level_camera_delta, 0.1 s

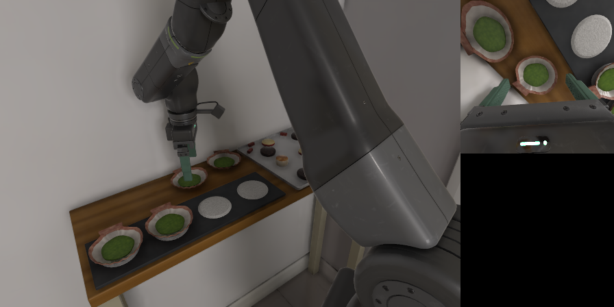R -127 382 628, 0 100 0, 2 0 -100, 107. Base. Camera 443, -3 49 87, 100 6 0

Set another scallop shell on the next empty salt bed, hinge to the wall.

R501501500500500500474
